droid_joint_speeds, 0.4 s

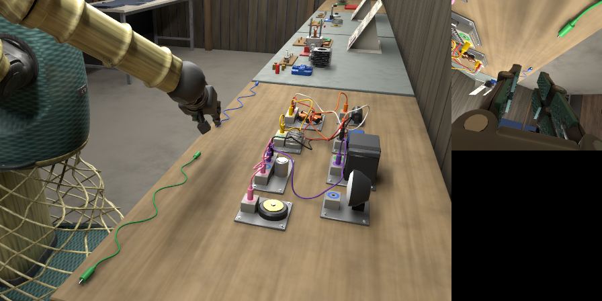R joints 149 49 17 123 4 -31 80, 619 -167 123, 11 79 -61, -99 8 -7, 30. Torso joints 490. Base. Camera 755 -1140 501, -8 89 -44, 100 10 0

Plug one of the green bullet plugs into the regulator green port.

[0.00, 0.23, -0.16, 0.22, 0.00, 0.29, 0.04, 0.73, -0.001, 0.000, 0.000, 0.000]
